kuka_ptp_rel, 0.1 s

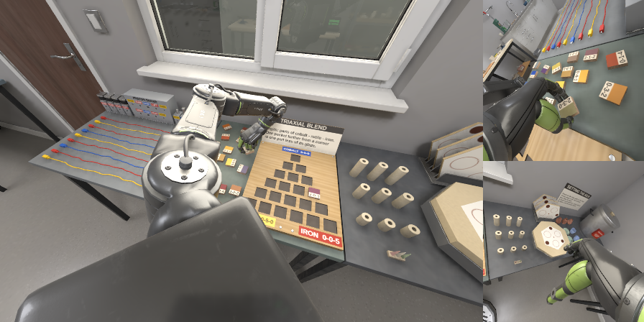R joints 129 40 -84 101 -87 97 -119, 447 -145 478, 0 0 -100, 100 0 0, 96, tips 15 -12 123, 21 106 124, 4 106 125, -13 107 122, -28 104 102. L joints 72 67 -93 67 -92 107 -5, 344 551 49, -1 0 -100, 100 -7 -1, 37, tips 15 -20 124, 23 -72 126, 6 -72 125, -10 -40 59, -21 -40 54. Torso joints 389. Base. Head 63 49. Camera 58 71 596, 30 58 -75, 89 -46 0

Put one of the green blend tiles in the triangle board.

L: PTP_REL {A1 -0.17, A2 0.27, A3 1.40, A4 2.47, A5 3.72, A6 0.50, A7 7.73}
L: GRIP(22.4)
L: SET_middle({middle_x 0.2, middle_y -0.9, middle_z -0.6})
L: SET_little({little_x -0.4, little_y -0.8, little_z -1.2})
